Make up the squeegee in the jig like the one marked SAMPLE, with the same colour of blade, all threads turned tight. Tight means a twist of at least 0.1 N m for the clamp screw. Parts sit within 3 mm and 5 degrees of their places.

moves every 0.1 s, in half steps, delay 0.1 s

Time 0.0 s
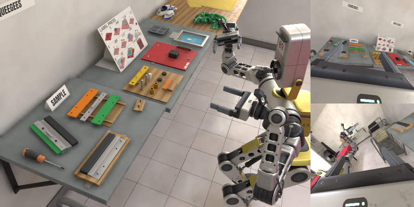C539 R597677576473510404413540529110e628740640 L564664464417507555555498584110e612727406

hold
Re518494512
Re544482527
Re558474533
Re564470533
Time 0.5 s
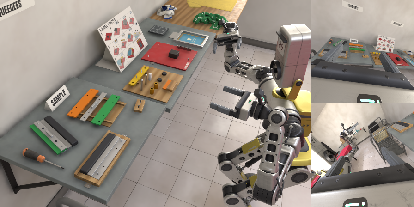C539 R597677576473510404413540529110e633739643 L564664464417507555555498584110e612727406

Re560466527
Re557464523
Re555462520
Re548462514
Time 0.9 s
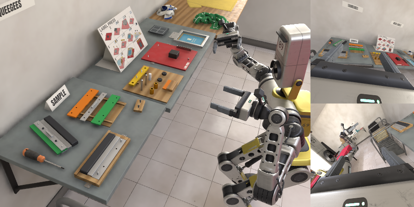C539 R597677576473510404413540529110e646731649 L564664464417507555555498584110e612727406

Re544468511
hold
hold
hold
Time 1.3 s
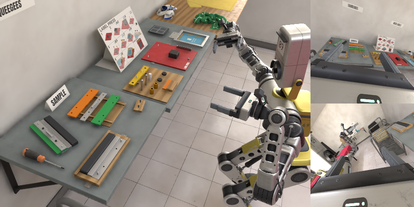C539 R597677576473510404413540529110e655724651 L564664464417507555555498584110e612727406

R500498500 L500498500
R500488500e502484500 L500488500e500488500
R500472500e502470500 L500472500e500472500
R500460500e502458500 L500460500e500460500
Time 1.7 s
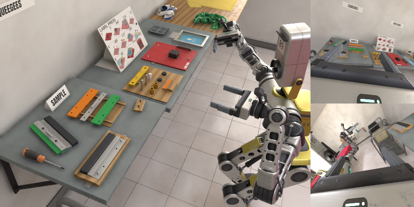C539 R597674576473510404413540529110e655723651 L564662464417507555555498584110e612726406

R500456500e502454500 L500456500e500456500
R500458500e498458500 L500458500e500458500
R500468500e496472498 L500468500e502468500
hold
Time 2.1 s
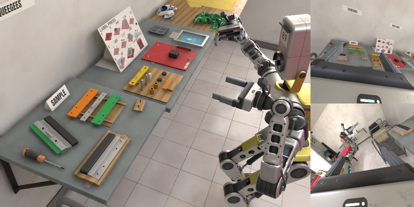C539 R597665576473510404413540529110e655713651 L564653464417507555555498584110e611717407

L500498500
R500500500
hold
hold
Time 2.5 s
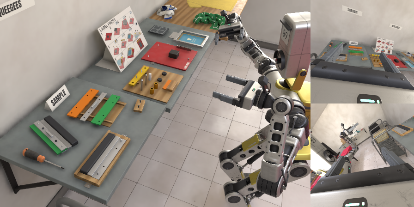C539 R597664576473510404413540529110e655712651 L564652464417507555555498584110e612715406

hold
B502500505
B505500516
B508500528
R498500498 L500500498 B511500539
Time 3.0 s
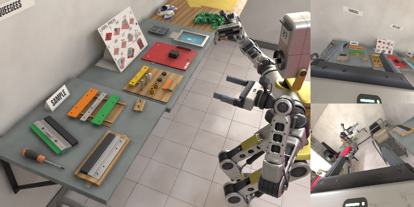C539 R595664574475510404412540527110e651712651 L565652462415507553553498585110e613715405

B514501549
R498500498 L500500498 B517501558
B519501565
B521501570
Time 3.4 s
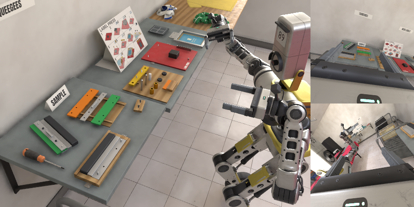C539 R582664563489510401409540514110e627711647 L569652447409507540540498592110e625715398

B522502573
L500500498 B522502575
B521502575
L502500500 B521501572
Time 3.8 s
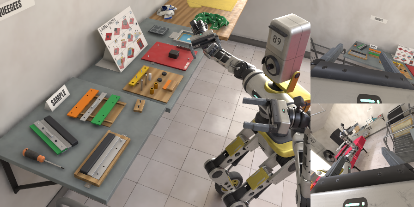C539 R565664541512510401409540493110e590711633 L578652425402507518518498598110e644715390

B520501567
B518501561
B515501553
B512501543
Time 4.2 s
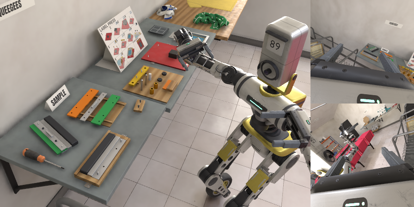C539 R554664518532510406412540474110e559711614 L592652408400507497497498600110e663715388

R500500502 L498500502 B509500532
B506500521
L498498502 B503500510
R500500502 B505500502
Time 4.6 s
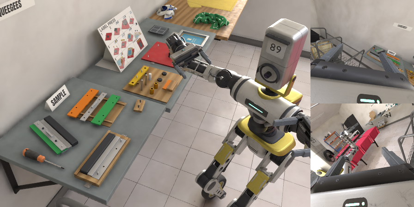C539 R551664506542510410415540465110e546711601 L600652400401507487487498599110e673715388

L498500500 B514500499
B527500500
B538500500
L498502498 B547500500
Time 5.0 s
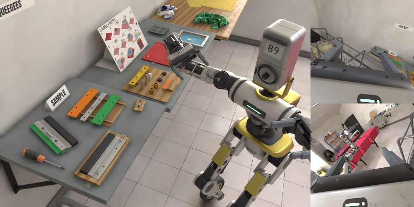C539 R546664502542510410415540465110e541712597 L595652397401507486486498599110e668715384

B554500500
B560500500
B563500500
B564500500
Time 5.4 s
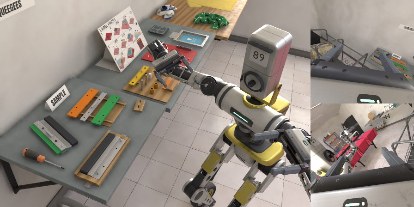C539 R528664488542510410415540465110e522712583 L577652382401507487486498599110e650715370

B562500500
B557500500
B551500500
R502498502 B544500500
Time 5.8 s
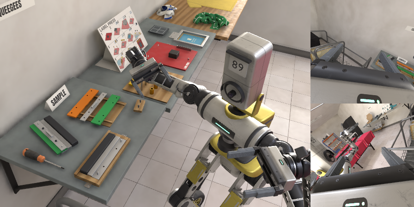C539 R505664471542510410415540465110e500712566 L554652365401507487486498599110e628715353

B534500500
B523500500
B511500500
B504500498
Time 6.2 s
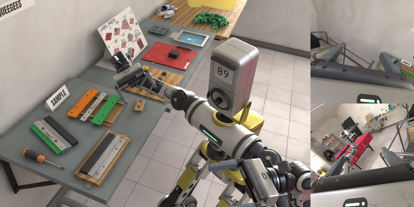C539 R493664461542510410416540465110e488712556 L542652355401507487486498599110e615715343

B503500490
B506500480
B510500470
L498500500 B513499461
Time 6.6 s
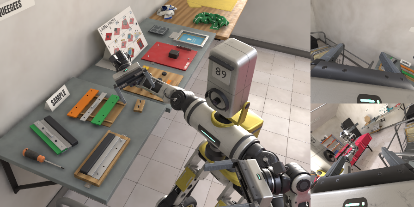C539 R491664463539510409414540467110e489712558 L537652355401507490490498599110e610715341

L498500500 B516499453
R498500502 B518499446
L498500500 B520499439
R500500502 B522499433
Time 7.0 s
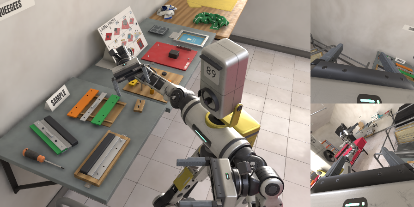C539 R486664472526510404411540480110e497712567 L516652360400507504504498600110e586715335

B524499428
B525498425
B525498422
B525498421
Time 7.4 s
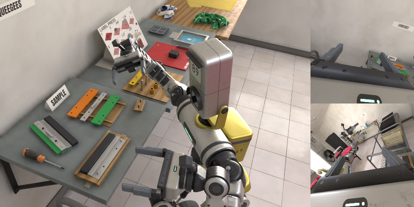C539 R481664488504510401408540500110e512712578 L485652372404507526526498597110e548715332

B525498422
L500500500 B525498424
B524499427
B523499431
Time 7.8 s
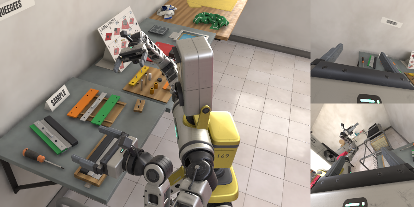C539 R479664507480510402411540522110e531712586 L455652393413507548548498588110e506715339

B521499436
B519499442
B516499450
R500500498 B514499458
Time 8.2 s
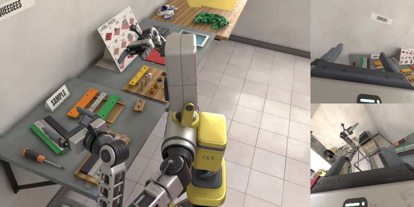C539 R481664522461510408417540540110e548712589 L434652415424507565565498576110e474715352

B511500466
B508500476
L502500496 B505500486
R500500498
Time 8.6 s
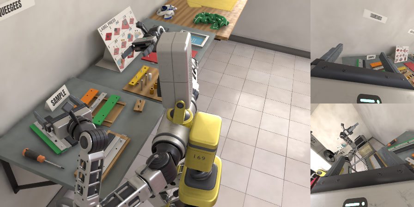C539 R483664530451510413422540548110e557712589 L425652429431507573573498569110e458715361

hold
hold
hold
hold
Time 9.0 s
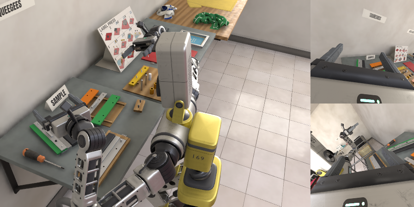C539 R483664530451510414422540549110e557712589 L425652429432507573573498568110e457715362

hold
R498502500500500498500
R496504502497500494500
R494508503495500491500e494510501
R490512503494500487500e488512501
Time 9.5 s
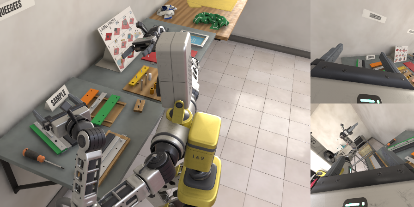C539 R483665530451510413424543548110e558711589 L425652429432507573573498568110e457715362

R486516504492500481500e484508500
R484520504491500477500e484512500
R480526502489500473500e480516500
R478530499488498467500e476516501
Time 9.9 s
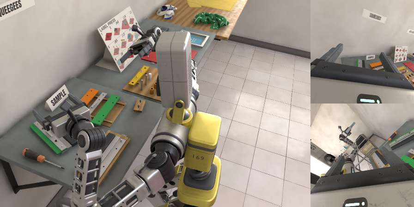C539 R479669531453512413432557545110e554714590 L425652429432507573573498568110e457715362

R475534495489498461500e468514500
R473538493489498457500e464512498
R468544488489498455500e464512498
R468548482492498451500e462512499
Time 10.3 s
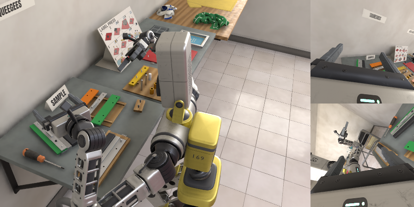C539 R473677530459517410452580537110e548717589 L425652429432507573573498568110e457715362

R469550476496498446500e453506498
R468552470497500444500e451502496
R467556464501500441500
R469558459507502439500
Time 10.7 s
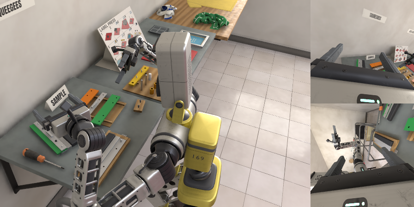C539 R466688524470529409489593534110e537719589 L425652429432507573573498568110e457715362

R473562457511504438500
R475564457517506438500e442480489
R479566458523510439500e442472487
R481568462529514440500e446466486
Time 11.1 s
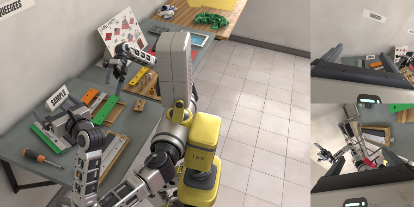C539 R460703514486549414534584543110e524716587 L425652429432507573573498568110e457715362

R484570470535518443500e448460484
R487568477540522447500e447456480
R488566487545526452500e449452478
R488562499549532458500e457448477
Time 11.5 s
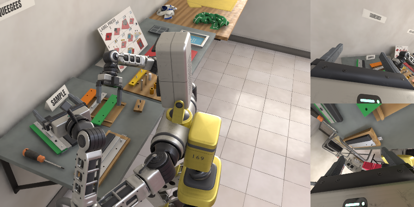C539 R457718508502574433571547553110e512708583 L425652429432507573573498568110e457715362

R491558509552536464500e461446475
R490552521553538469500e465450474
R490546531553540475500e471448473
R489536542554542481500e477442473
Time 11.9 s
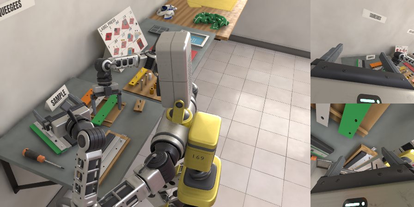C539 R454730511510593465592505540110e503697577 L425652429432507573573498568110e457715362

R490526548553542488500e481446472
R488518552550540494500e485450474
R489510556548538498500e489452475
R491502556544536501500e491456475
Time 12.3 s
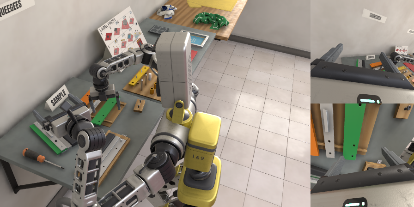C539 R452736522513599500599487507110e498685571 L425652429432507573573498568110e457715362

R492496551541534503500e495460476
R492492549537530506500e498464480
R493490543531524506500e498470482
R494488537525520507500e500476486
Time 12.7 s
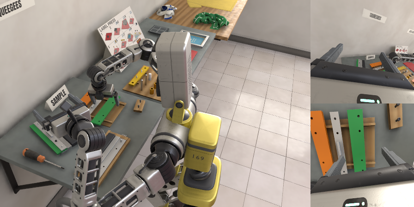C539 R450735534513596526597492479110e497676566 L425652429432507573573498568110e457715362

R497490529521516506500e501480488
R498492520515512504500
R497494512508508503500
hold
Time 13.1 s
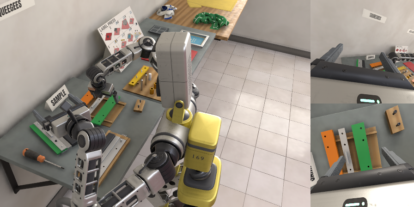C539 R449733539514592538594500467110e497671564 L425652429432507573573498568110e457715362

hold
hold
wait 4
R502518500500500500481
R502536500500498500460
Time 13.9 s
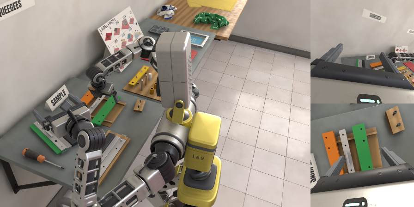C539 R449733540513591538594500466110e497671564 L425652429432507573573498568110e457715362

R500546500500498500463
R500546498500500500492
R500538498
R500528498
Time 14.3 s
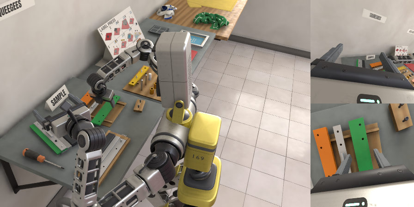C539 R450743539514591539594500467066e495675564 L425652429432507573573498568110e457715362

R500522500
R500518500
R500512500
hold
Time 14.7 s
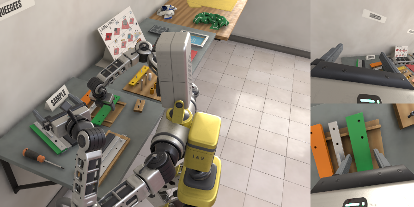C539 R450748539514591539594500467066e494678564 L425652429432507573573498568110e457715362

hold
R500500500500500500470
hold
hold
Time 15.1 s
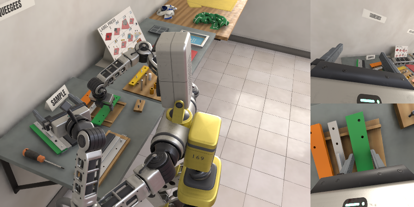C539 R450748539513591539594500467049e494678564 L425652429432507573573498568110e457715362

hold
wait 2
R501480494
R503458488
R504446479500498500500
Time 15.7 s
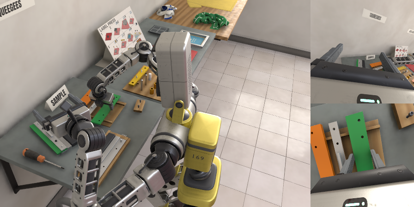C539 R450745538514591539594500467049e494677564 L425652429432507573573498568110e457715362

R505446475500494500500
R503460475500476500500
R501478476500456500500e507480495
R499486474500444500500e510482497
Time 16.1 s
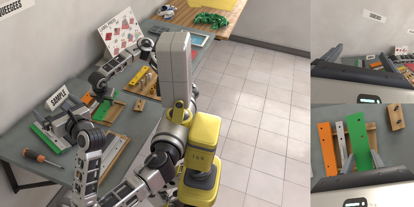C539 R450735533508591540598500480049e495672562 L425652429432507573573498568110e457715362

R501488472500440500500
R502490468500440500500
R502490464500440500500
R502492464500440500500
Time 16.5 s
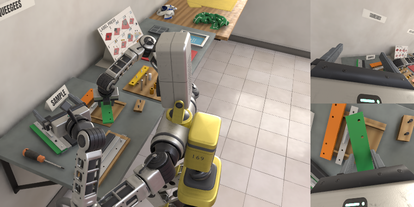C539 R451733526489591540597500526049e497669562 L425652429432507573573498568110e457715362

R501492462500440500500
R501494462500440498500
R501496462500440498500
R503498461498440500500e509502511
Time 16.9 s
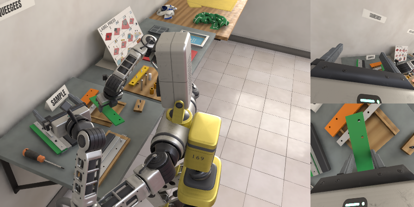C539 R451731518473591531574499567049e499669564 L425652429432507573573498568110e457715362

R503498461498440500500e512502513
R505496461500440500500e510506513
R505498459500440500500e506510513
R505500459498440500500e506514513
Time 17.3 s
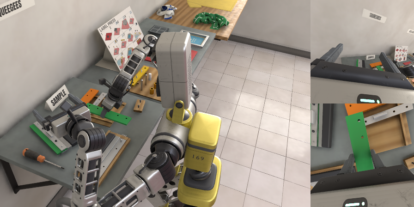C539 R452731509462591515536500593049e501670566 L425652429432507573573498568110e457715362

R507502459500440500500e504516514
R507504459500438500500e503516512
R507504461500438500500
R509504461500440500500
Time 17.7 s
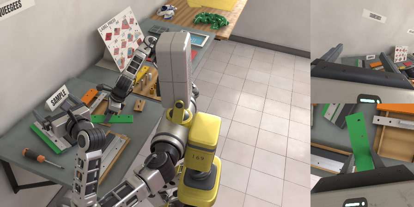C539 R453732500460591496489500599049e501673569 L425652429432507573573498568110e457715362

R511506458500440500500
R509506459500440500500
R509506461498440500500
R511508460498438500500
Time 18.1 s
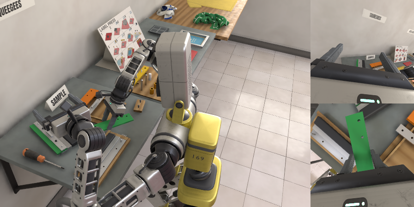C539 R455733491466591478445500584049e500678570 L425652429432507573573498568110e457715362

R514508462500440500500e485518496
R512508466500446500500e483514490
R511508471500452500500
R508506479500464500500
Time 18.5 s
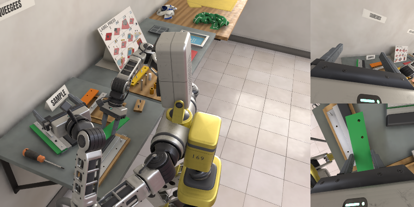C539 R458735483479591465415500553049e497683569 L425652429432507573573498568110e457715362

R504504485500476500500
R503500494500488500500
R502500498500496500500
hold
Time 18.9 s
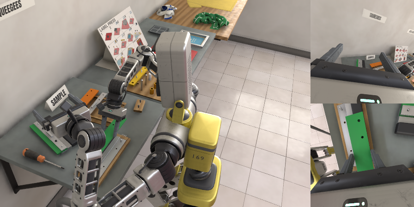C539 R459736480485591462408500538049e494685568 L425652429432507573573498568110e457715362

hold
hold
R500498500
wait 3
R506502479
R511504456
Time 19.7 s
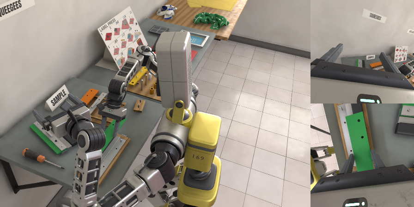C539 R459736480485591462408500538049e494685568 L425652429432507573573498568110e457715362

R513506442
R514506436
R516506434
R514506436498502502500
